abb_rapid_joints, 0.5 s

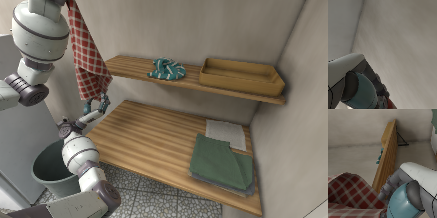R joints 52 -2 -62 76 87 88 24, 741 132 1069, 74 19 64, 25 -97 0, 30, tips 22 33 154, 30 83 154, 6 83 154. L joints 92 10 -37 111 -44 -107 28, 739 152 1538, 66 59 -47, -34 -32 -88, 0, tips 21 -47 154, 30 -64 155, 6 -61 155. Torso joints 502. Base. Camera 148 -453 1504, 78 26 -57, 33 -94 2
T_ROB_R: MoveAbsJ [52.4,-1.6,-61.6,75.8,86.9,87.8,24.1], vmax, fine, tool0;
T_ROB_R: g_MoveTo 30.3;
T_ROB_R: Set_thumb [21.8,32.6,153.6];
T_ROB_R: Set_index [29.7,83.4,154.5];
T_ROB_R: Set_middle [5.6,83.3,154.2];
T_ROB_L: MoveAbsJ [92.1,10.0,-36.9,111.2,-43.7,-107.2,28.4], vmax, fine, tool0;
T_ROB_L: g_MoveTo 0.0;
T_ROB_L: Set_thumb [20.6,-47.3,153.9];
T_ROB_L: Set_index [29.6,-63.6,155.2];
T_ROB_L: Set_middle [6.1,-61.0,154.5];
Set_torso [501.9];
Set_base [0.0,0.0,0.0];

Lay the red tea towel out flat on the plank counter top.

T_ROB_R: MoveAbsJ [52.4,-1.4,-61.3,77.1,86.8,87.5,23.0], vmax, fine, tool0;
T_ROB_R: Set_thumb [21.6,32.1,153.6];
T_ROB_R: Set_index [29.8,84.2,154.5];
T_ROB_R: Set_middle [5.5,83.2,154.2];
T_ROB_L: g_MoveTo 0.6;
T_ROB_L: Set_thumb [22.3,-62.9,148.9];
T_ROB_L: Set_index [29.1,-54.0,152.1];
T_ROB_L: Set_middle [5.8,-57.5,152.9];
Set_base [0.0,-0.1,0.0];
